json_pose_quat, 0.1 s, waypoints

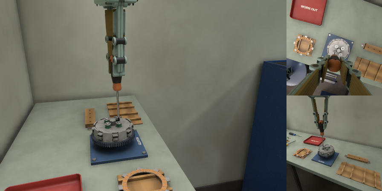R 773 -10 269, 1 1 -100, 77 -64 0, 31. Base. Camera 429 524 395, 41 -85 -32, -90 -44 0
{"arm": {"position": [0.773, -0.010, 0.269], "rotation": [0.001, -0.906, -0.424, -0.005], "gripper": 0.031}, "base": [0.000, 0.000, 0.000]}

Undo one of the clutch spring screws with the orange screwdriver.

{"arm": {"position": [0.772, -0.011, 0.266], "rotation": [0.002, -0.831, -0.557, -0.001], "gripper": 0.021}}
